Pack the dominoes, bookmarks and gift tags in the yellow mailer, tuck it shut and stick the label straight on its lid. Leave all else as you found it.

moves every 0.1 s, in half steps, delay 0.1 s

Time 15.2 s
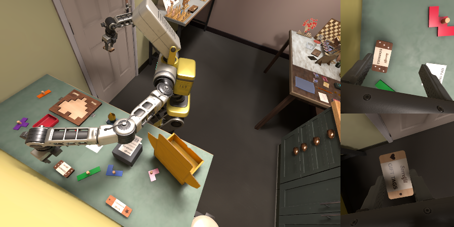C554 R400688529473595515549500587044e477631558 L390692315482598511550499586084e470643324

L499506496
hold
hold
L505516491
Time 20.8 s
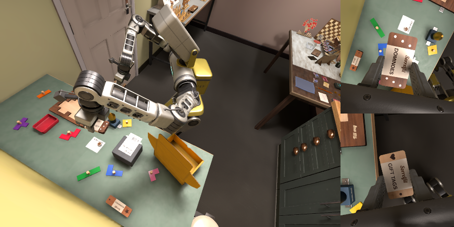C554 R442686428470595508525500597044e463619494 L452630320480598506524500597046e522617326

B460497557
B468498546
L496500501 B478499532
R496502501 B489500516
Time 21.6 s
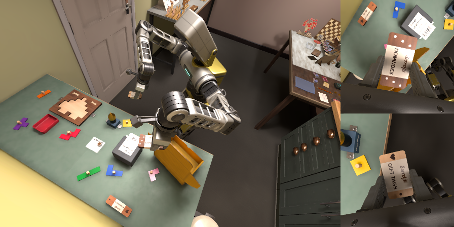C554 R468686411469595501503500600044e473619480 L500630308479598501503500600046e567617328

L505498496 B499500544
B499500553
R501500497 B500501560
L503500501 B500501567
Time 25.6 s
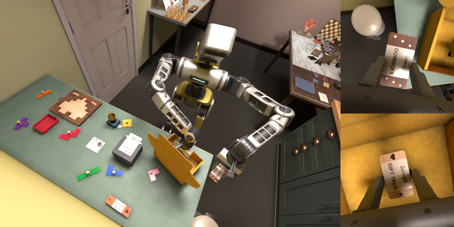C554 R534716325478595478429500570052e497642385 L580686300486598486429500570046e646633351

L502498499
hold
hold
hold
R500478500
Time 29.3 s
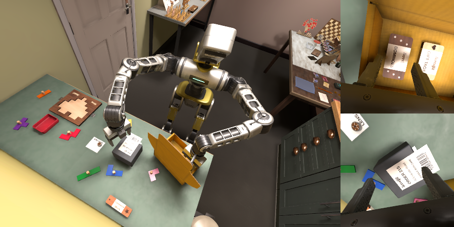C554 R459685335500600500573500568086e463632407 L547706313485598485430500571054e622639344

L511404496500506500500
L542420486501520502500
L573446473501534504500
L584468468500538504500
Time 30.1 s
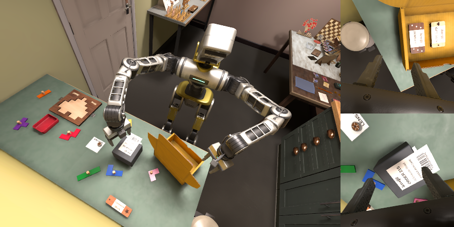C554 R459685335500600500573500568086e463632407 L568684305477597491457498590054e640633349

hold
hold
hold
B501500501
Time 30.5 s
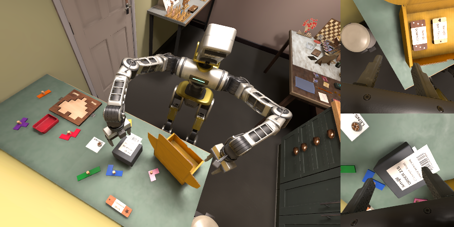C554 R459685335500600500573500568086e463632407 L569683305477597492460498592054e642633350

B508500510
B522500526
R502502495 L502502495 B537501543
B548503556
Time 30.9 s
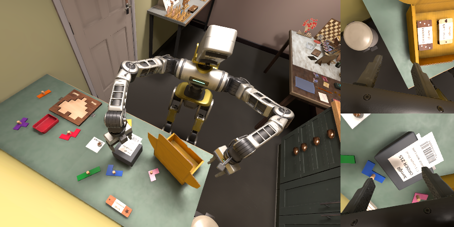C554 R463684324500600499570500572086e463632400 L574683300478597490455499589054e644633348

R502502495 L503502497 B553503563
B553503563
L501500502 B548502557
B538502545
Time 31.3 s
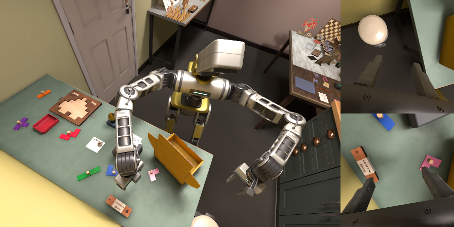C554 R482685284500600500556500583086e468632360 L596683281480597487440498580054e655633342

B524501529
R498498505 L497498503 B509501512
R496498506
L496498501
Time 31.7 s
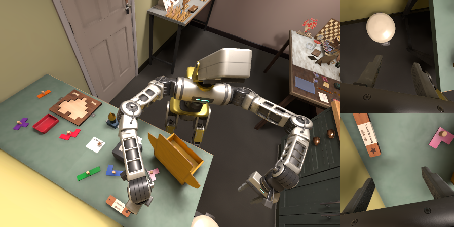C554 R492685270500600500549500587086e473632339 L606684275481597485434498575054e661633340

hold
hold
hold
R498502501
R485514500
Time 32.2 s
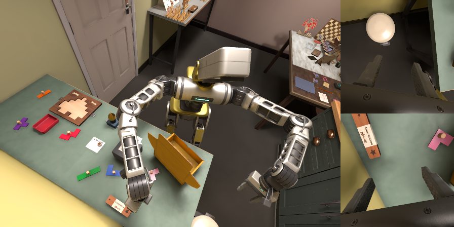C554 R491685271500600500549500587086e473632340 L605683275481597485434498575054e661633340

R469528497500498500500
R454542497500496500500
R447548497
R454542497500498500500
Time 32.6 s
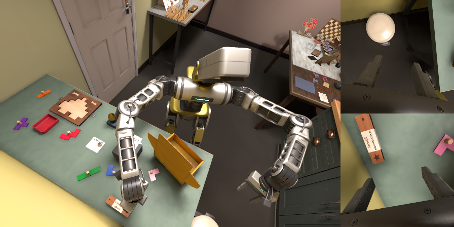C554 R485690270500600500548500588086e470635341 L605683275481597485434498575054e661633340

R467530498
R484516498500498500500
hold
hold
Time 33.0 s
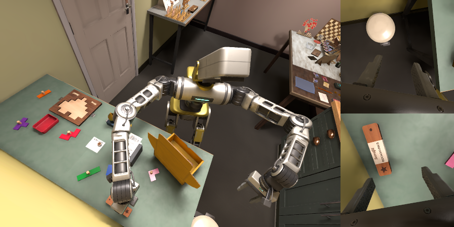C554 R478697270500600500547500588086e468639341 L605683275481597485434498575054e661633340

R500498500
hold
hold
R487516499
R473534498
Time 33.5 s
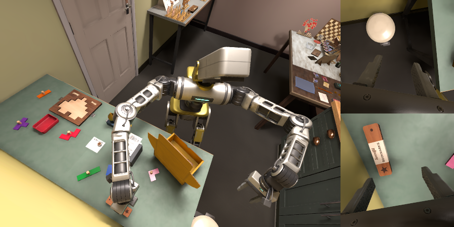C554 R478697270500600500547500588086e468639341 L605683275481597485434498575054e661633340

R462552496
R458560493
R468560496
R481554497
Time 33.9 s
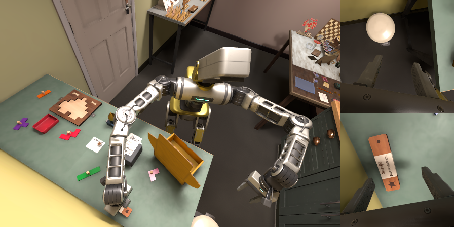C554 R469709269500600500547500588086e467645341 L605683275481597485434498575054e661633340

R493544499
R497536499
R500522500
R500508500
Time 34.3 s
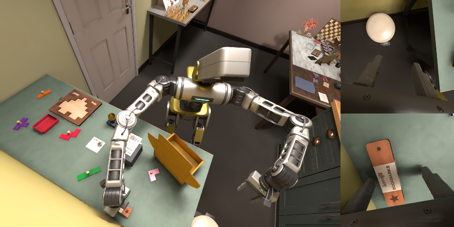C554 R468718269500600500547500588086e468650340 L605683275481597485434498575054e661633340

hold
R500500500500500500460
R500500500500500500460
R500500500500500500460
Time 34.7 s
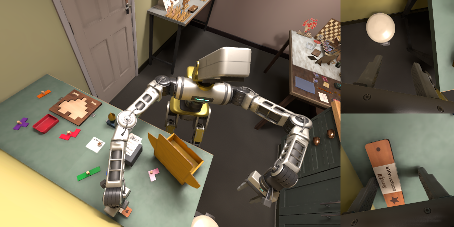C554 R468718268500600500547500588058e468651340 L605683275481597485434498575054e661633340

R500500500500500500485
hold
hold
R500500500500500500495
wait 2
R502476506 L513492506500512500476
R504448511 L526482511501526502500
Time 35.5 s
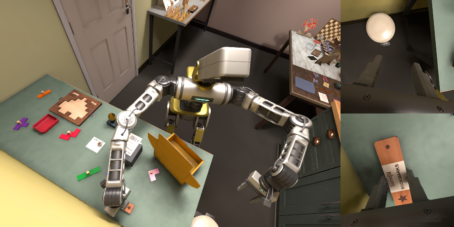C554 R468718268500600500547500588034e468651340 L605683275481597485434498575054e661633340

R510426515500490500500 L542470520499542503500
R519422516500476500500 L553464526499556503500
R530432512500452500500 L564456530498568505500
R540446508500428500500 L569452533497574508500
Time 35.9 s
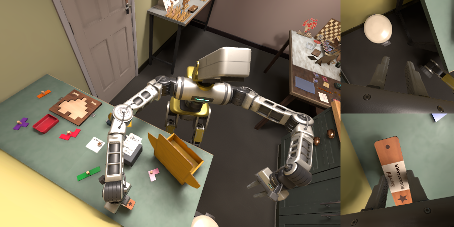C554 R470704271500600500539500592034e464643343 L614678279476597491459498591030e666634344

R545454506500414500500e509474496 L566456530496570510500
R545458506501410502500e512474497 L555464525495558509500
R545460504501410502500e515480494 L542472520496544506500
R546460503502410499500e517486493 L529480512498530505500
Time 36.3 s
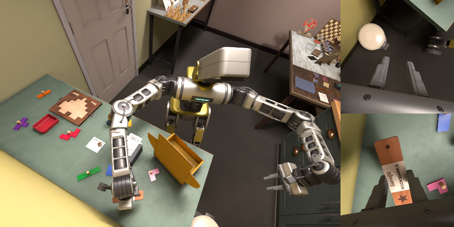C554 R479694273500600500481500598034e465637344 L627668285468595502507500600030e671635349

R549460504502410499500e519484493 L516492507501516502500
R549460504500410500500
R545460504500414500500
R538466504500422500500
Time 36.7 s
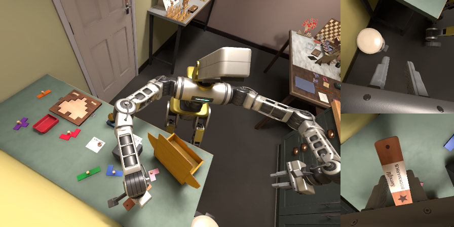C554 R490685273500600500424500565034e468634342 L632666287466594506522501598030e672635349

R529474503500440500500
R520482503500460500500
R511492500502478499500
hold
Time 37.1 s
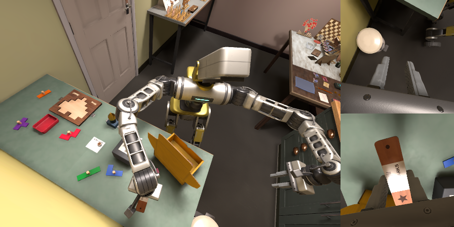C554 R496679274500600500403500524034e471632341 L631666287466594506521501598030e672635349

hold
hold
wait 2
R498500501
hold
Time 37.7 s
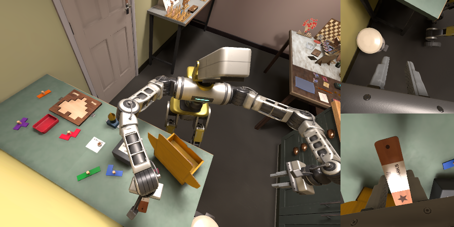C554 R497679274500600501402500521034e472632341 L631666287466594506521501598030e672635349

hold
hold
B498500497
B495500487
B490500473
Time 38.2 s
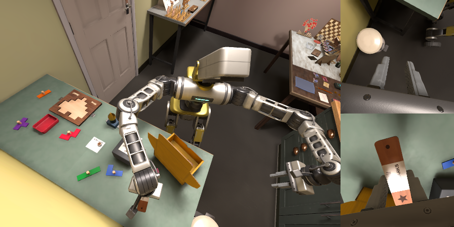C554 R496679275500600501402500521034e471632341 L631666287466594507522501598030e671635349

R497498503 L496498500 B485501460
B480501448
R499498503 B476501439
R498500501 B474501432
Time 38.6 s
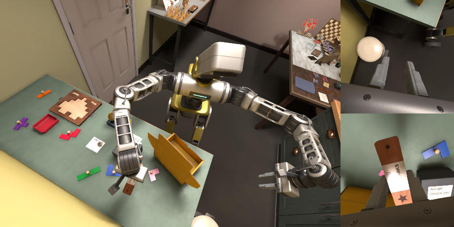C554 R479679292500600501406500534034e464632358 L614666286467594511535501594030e664635343

L498500501 B473502427
B472502425
L500500500 B472502427
B474502432
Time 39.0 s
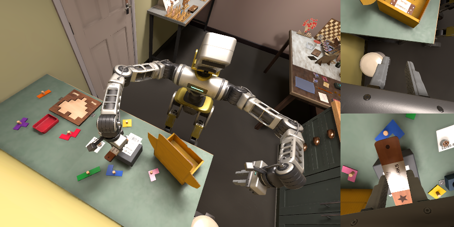C554 R456679325500600500416500554034e457632392 L587666289471594518554501584030e648635334

B477502438
B481501447
L502500499 B485501459
B489500472
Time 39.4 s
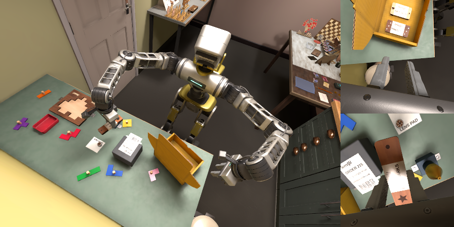C554 R444679355500600500426500568034e456632423 L566666297474594523568501573030e634635330

R503500497 B494500485
R503500497 L504502499
hold
hold
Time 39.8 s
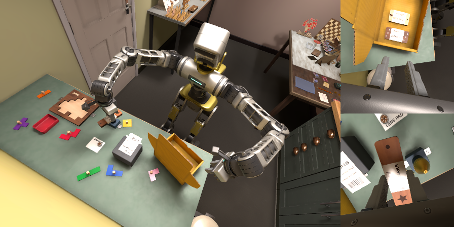C554 R442679361500600500429500571034e458632431 L562666299475594523571501570030e630635329

hold
R503500501 L497498499
R522500502 L488494481
R545502504498500501500 L476488462497498499500
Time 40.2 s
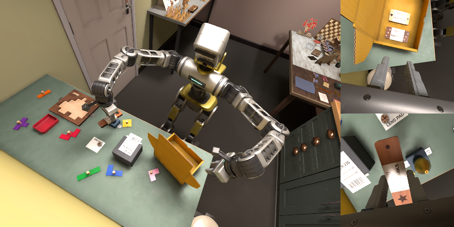C554 R443679361500600501429500571034e457632431 L562666298475594523571501571030e630635329

R571504506496502500500 L461490445
R594506508 L453494437
R608508506496502500500 L458504444
R614510506496502500500 L471512460501500502500
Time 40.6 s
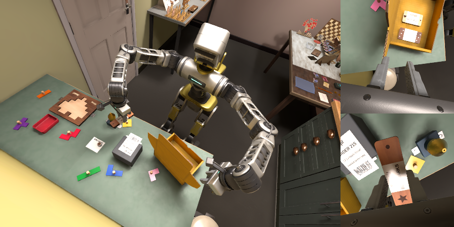C554 R460680362500600498430501571034e456631435 L553664286475594523570501571030e614633327

R618512504495502498500 L486510480
R618514500e515486479 L495504493
R616518494497502499500
R615522486
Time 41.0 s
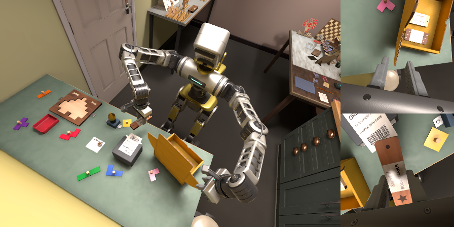C554 R485683363500600495431504572034e457629433 L551665283475594523570502571030e604633327

R610526473
R604526458
R595524441502498499500
R582522426504498500500e581512416
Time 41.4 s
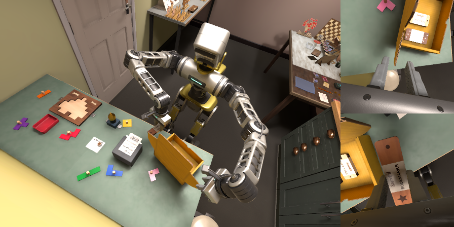C554 R508688355500600495431504572034e466628420 L551665282475594523570502571030e604633327

R567520419504498500500e585516423
R552514421504496500500e584524434
R535510437504496499500e568522454
R521506455502498499500
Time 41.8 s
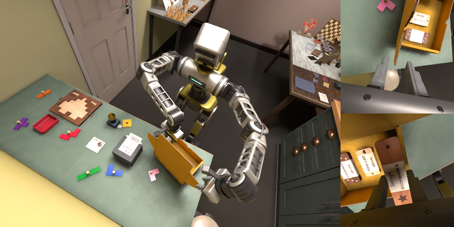C554 R522692339500600499429500571034e484632403 L551665282474594523570502571030e604633327

R508502477
hold
R497498499
hold
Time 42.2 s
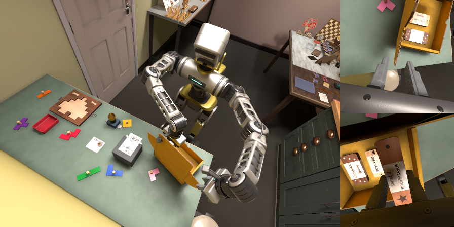C554 R524693335500600500429500571034e491634399 L551665282474594523570502571030e604633327

hold
hold
hold
R499500498
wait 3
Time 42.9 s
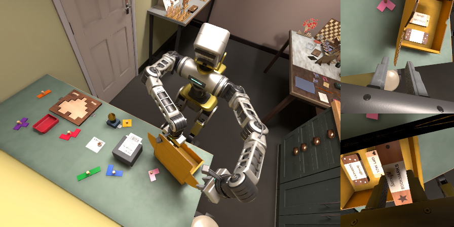C554 R524693334500600500429500571034e491634399 L551665282474594523570502571030e604633327

R500522500
R500546500
R499568498
R499576498
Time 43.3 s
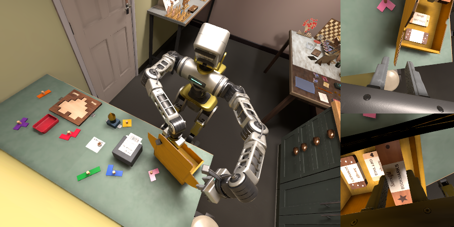C554 R524699334500600500429500571034e491637398 L551665282474594523570502571030e604633327

R500572500
R500558500
R498544501
R500534500
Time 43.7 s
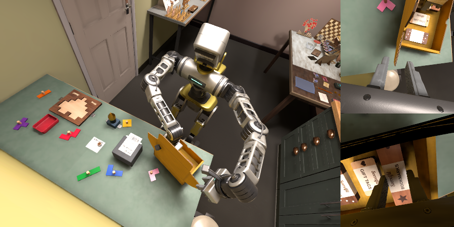C554 R524713334500600500429500571034e490645397 L551665282474594523570502571030e604633327

R500520500
R500506500500500500510
R500500500500500500508
hold
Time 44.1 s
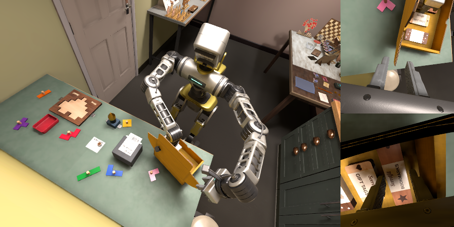C554 R524717334500600500429500571044e490647397 L551665282474594523570502571030e604633327

hold
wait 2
R500478500
R500454500
R498432501
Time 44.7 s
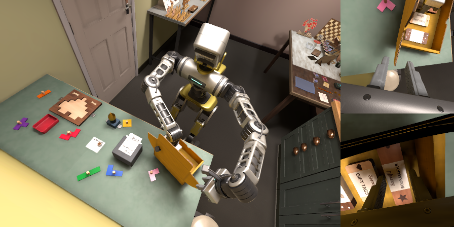C554 R524715334500600500429500571042e490646397 L551665282474594523570502571030e604633327

R500418500
R500404504500504500500
R501396514497512499500
R497404542492534497500e464432538
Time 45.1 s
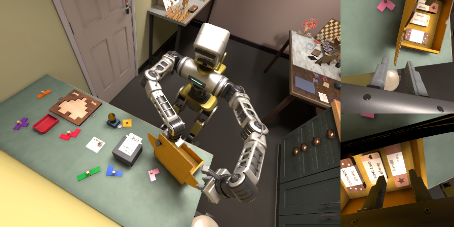C554 R524698334500600500430500571042e490638398 L551665282474594523570502571030e604633327

R492418566489558494488e440428561
R470420566487574490500
R449418550488582486500
R432424525490584480500
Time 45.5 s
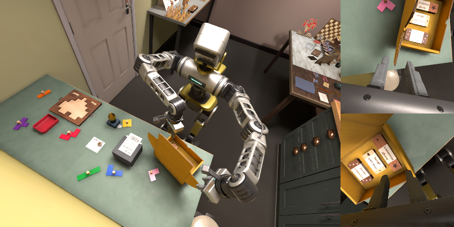C554 R521679346502600491461509592030e479623410 L551665283474594523570502571030e604633327

R425436502492582475500
R421452480495580472500
R421466465499578470500
R436488459503570469500e491510504
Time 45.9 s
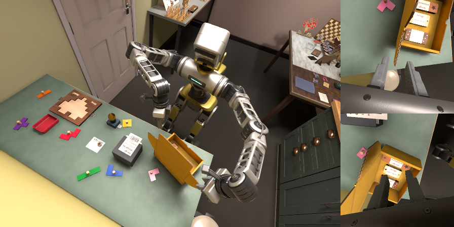C554 R506664347511597480524517596030e469619423 L551665283474594523570502571030e604633327

R454506460503560471500
R475514469504544477500
R487516479504530483500
R496510489
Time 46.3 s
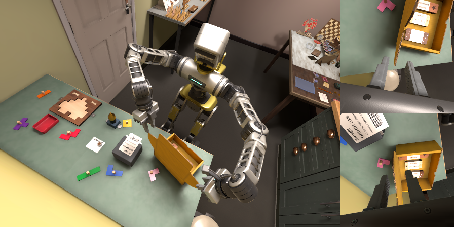C554 R495664339522594475566505575030e467622423 L551665282474594523570502571030e604633327

R500504496499504498500
hold
R500500500
R500502500 L500504500
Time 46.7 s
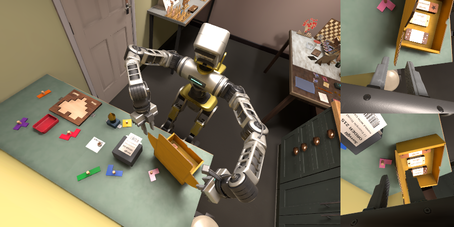C554 R494665338523594475571502571030e467623422 L551665282474594523570502571030e604633327

R503514497502500499500 L495516504
R509530494 L492530507
R512540491 L488538509502502499500
R511542489 L488540509
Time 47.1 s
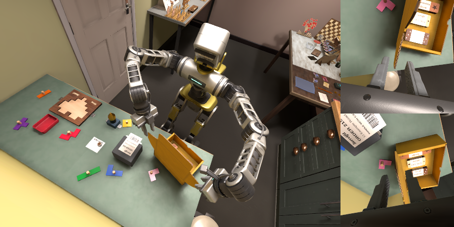C554 R495669337524594475571501571030e467624421 L550669283475594523570502571030e606635327

R509538490 L488538509500500500500
R508530493500500500470 L492530507500500500470
R505518496 L498518505500500500500
hold
